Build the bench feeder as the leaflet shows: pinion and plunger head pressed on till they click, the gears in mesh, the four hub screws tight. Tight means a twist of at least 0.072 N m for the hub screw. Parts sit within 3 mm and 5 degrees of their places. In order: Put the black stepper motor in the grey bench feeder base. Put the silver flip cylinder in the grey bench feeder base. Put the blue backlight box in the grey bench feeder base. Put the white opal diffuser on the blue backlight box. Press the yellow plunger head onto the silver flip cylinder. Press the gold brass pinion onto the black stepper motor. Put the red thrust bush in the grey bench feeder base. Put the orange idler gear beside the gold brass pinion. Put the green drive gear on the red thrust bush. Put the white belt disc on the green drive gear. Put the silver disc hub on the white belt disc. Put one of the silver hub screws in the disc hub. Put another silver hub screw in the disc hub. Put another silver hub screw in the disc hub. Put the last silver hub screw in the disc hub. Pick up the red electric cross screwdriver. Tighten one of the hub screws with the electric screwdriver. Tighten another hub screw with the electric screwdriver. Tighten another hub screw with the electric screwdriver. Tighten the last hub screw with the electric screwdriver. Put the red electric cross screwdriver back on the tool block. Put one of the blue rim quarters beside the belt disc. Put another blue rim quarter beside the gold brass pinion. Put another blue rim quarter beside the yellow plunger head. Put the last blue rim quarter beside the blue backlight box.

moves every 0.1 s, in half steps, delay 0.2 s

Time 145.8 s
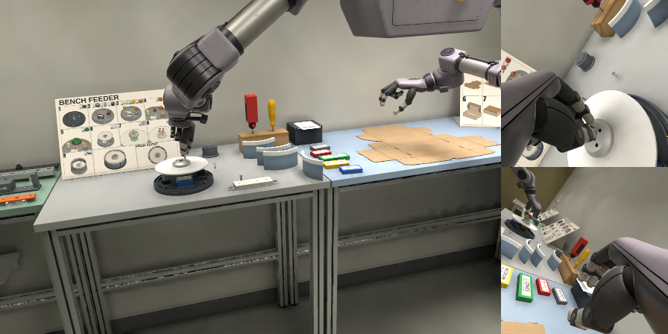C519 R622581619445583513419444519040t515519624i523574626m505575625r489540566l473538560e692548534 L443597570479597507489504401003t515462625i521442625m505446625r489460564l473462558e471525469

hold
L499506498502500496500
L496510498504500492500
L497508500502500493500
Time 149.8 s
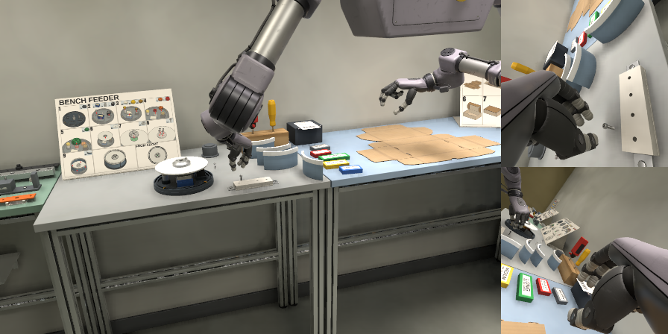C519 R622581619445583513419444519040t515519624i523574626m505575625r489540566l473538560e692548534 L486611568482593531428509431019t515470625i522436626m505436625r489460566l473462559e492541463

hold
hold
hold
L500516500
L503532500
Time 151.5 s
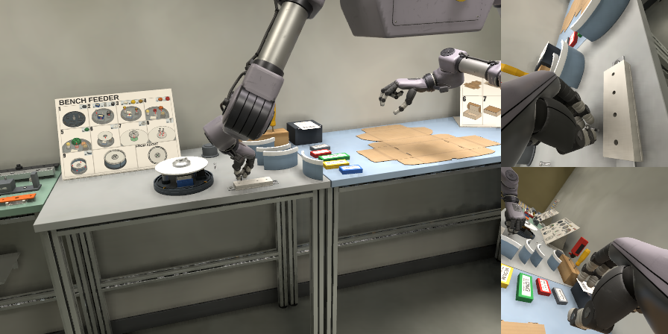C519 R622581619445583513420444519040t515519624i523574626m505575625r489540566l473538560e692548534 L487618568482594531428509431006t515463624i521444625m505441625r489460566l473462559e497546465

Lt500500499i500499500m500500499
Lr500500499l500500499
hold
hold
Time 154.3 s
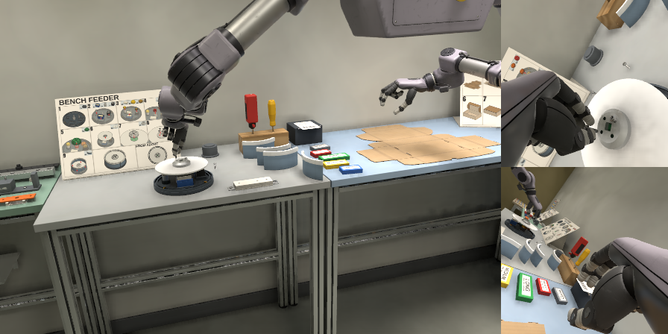C519 R622581619445583513419444519040t515519624i523574626m505575625r489540566l473538560e692548534 L436597572472595510489507401004t515463624i521445625m505443625r489460564l473462558e471526470

hold
L503500498504500502500
L504502495510500503500
L504504495
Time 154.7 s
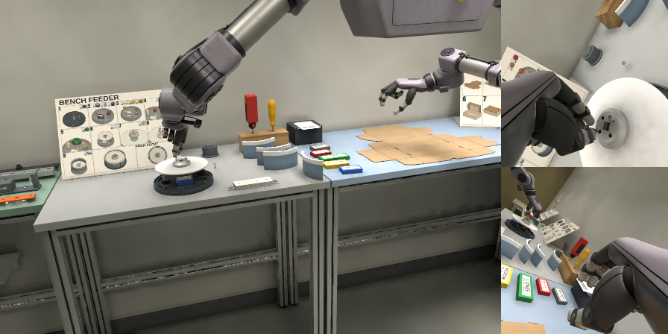C519 R622581619445583513420444519040t515519624i523574626m505575625r489540566l473538560e692548534 L436597572471595511489508401004t515463624i521445625m505443625r489460564l473462558e472527470

L502504499
L501506502501500502500
L500508500
hold
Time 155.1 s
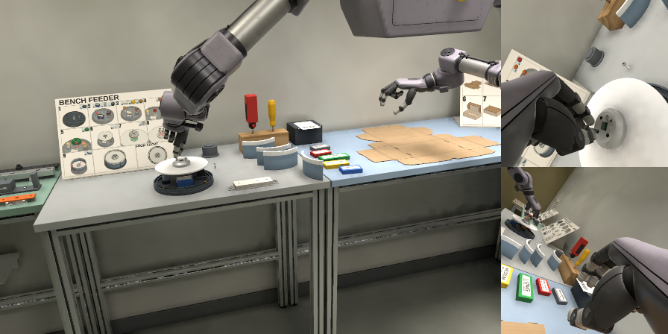C519 R622581619445583513420444519040t515519624i523574626m505575625r489540566l473538560e692548534 L437598571470594514489511401004t515463624i521445625m505443625r489460564l473462558e473528469

hold
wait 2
L500504500
L500508500
L500508500
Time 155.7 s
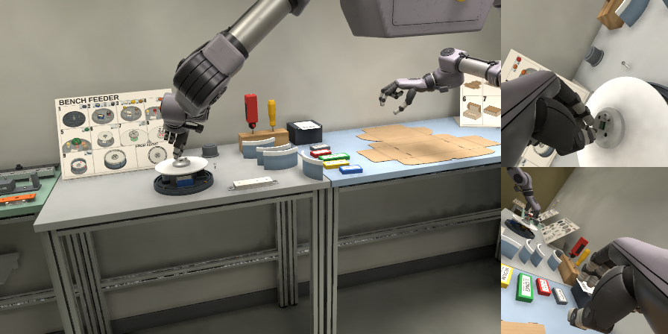C519 R622581619445583513420444519040t515519624i523574626m505575625r489540566l473538560e692548534 L437599571470594514489511401004t515463624i521445625m505443625r489460564l473462558e473528469

L500506500
L500504500
Lt500501500
Li500499500m500499500
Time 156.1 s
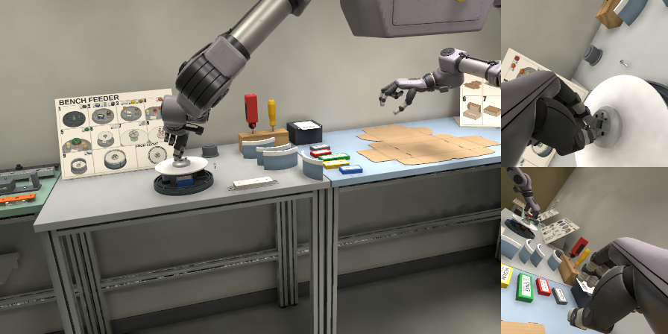C519 R622581619445583513420444519040t515519624i523574626m505575625r489540566l473538560e692548534 L437600571470594514489511401004t515463624i521445625m505443625r489460564l473462558e475530469

Lt500502500i500498500m500498500
hold
Lt500503500i501494500m500497500r500500501
Ll500500501
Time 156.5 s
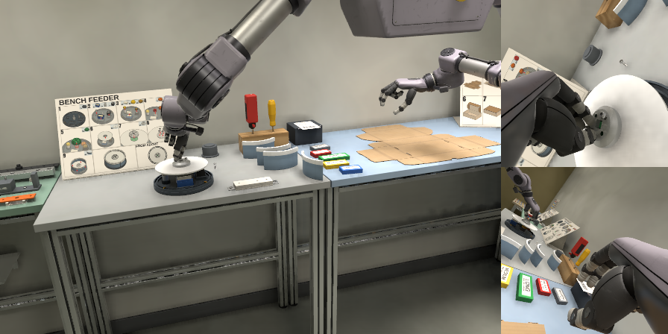C519 R622581619445583513420444519040t515519624i523574626m505575625r489540566l473538560e692548534 L437601571470594514489511401006t515464624i521444625m505442625r489460564l473462558e475530469

hold
Li500499500r500500501
L500496500
L500478503
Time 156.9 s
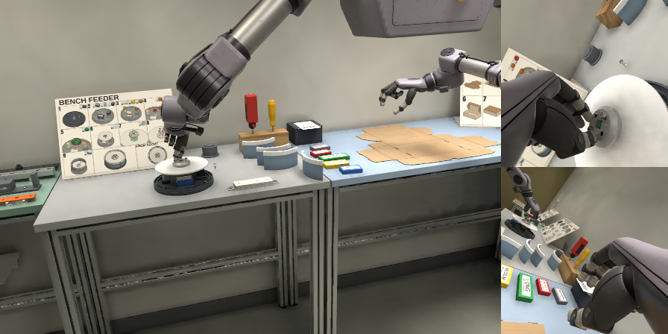C519 R622581619445583513420444519040t515519624i523574626m505575625r489540566l473538560e692548534 L437601571470594514489511401013t515467624i522438625m505439625r489460565l473462559e475530469

L500460510t500502500i500499500m500498500
L498470540498500501500
L497494571t500503500i500498500m500497500
L500514594498500501500i500498500
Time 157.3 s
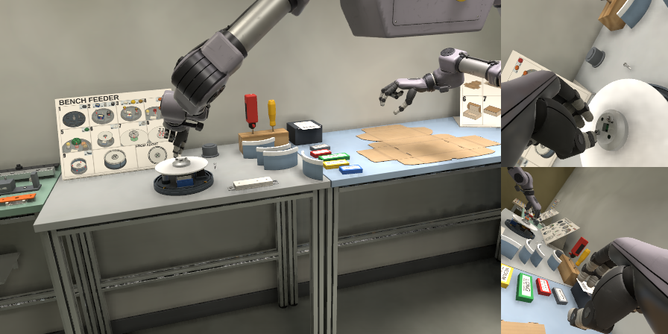C519 R621581619445583513420444519040t515519624i523574626m505575625r489540566l473538560e692548534 L436595573470594514489511401014t515468624i522438625m505438625r489460566l473462559e472528471

L498526595498500504500i500498500
L498532595
L498534595498500504500
L497538584
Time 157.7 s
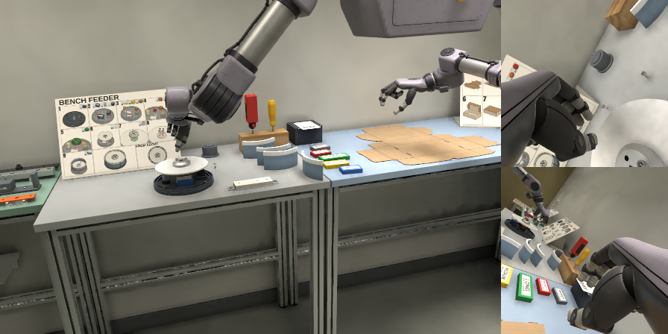C519 R622581619445583513419444519040t515519624i523574626m505575625r489540566l473538560e692548534 L436599592469594513489510401019t515470624i522436625m505436625r489460566l473462559e484545494

L499540567t500501501
L500540536
L501538514
L498524501
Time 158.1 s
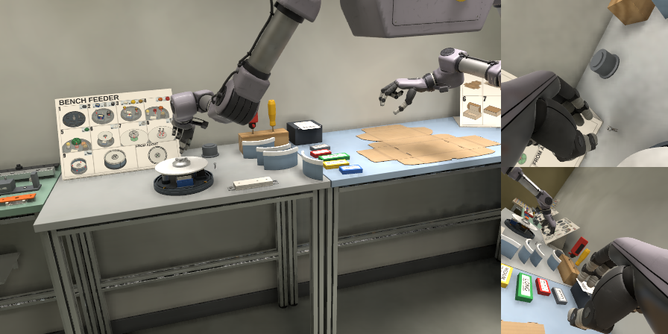C519 R622581619445583513419444519040t515519624i523574626m505575625r489540566l473537560e692548534 L436606608468594512489509401019t515470624i522436625m505436625r489460566l473462559e490549512

hold
hold
L500500497498500501500
hold
